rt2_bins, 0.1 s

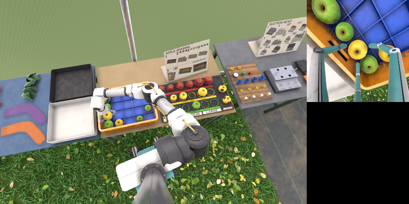R 488 196 85, 7 7 -100, -97 -22 -9, 82, tips 0 -48 200, 41 24 200, -41 24 200. Base. Camera 29 -24 1253, 33 -14 -93, -39 -92 0

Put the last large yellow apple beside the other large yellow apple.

0 128 128 123 128 128 128 134 128 128 128 128 128 128 128 128 128 128 128 128
